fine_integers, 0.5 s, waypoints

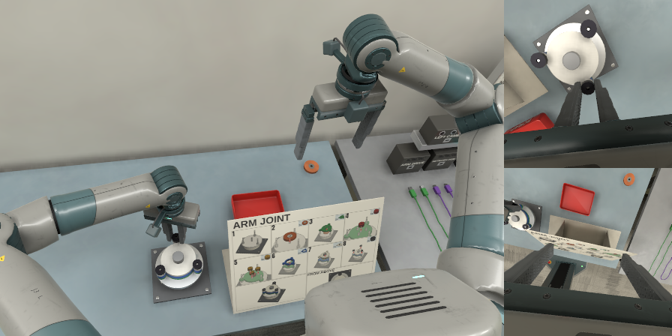R 487 -190 470, 0 0 -100, 0 -100 0, 128. L 534 154 113, 0 0 -100, 45 89 0, 24. Base. Camera 59 170 1079, 54 -24 -80, -29 -95 9
48690,-19031,46996,31412,-1,-34,12800,53405,15394,11292,-7292,-30554,23,2415,0,0,0

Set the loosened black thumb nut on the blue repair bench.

48651,-19046,47001,31405,-3,-23,12800,53415,15394,11292,12130,-28972,13,0,8,-12,-2
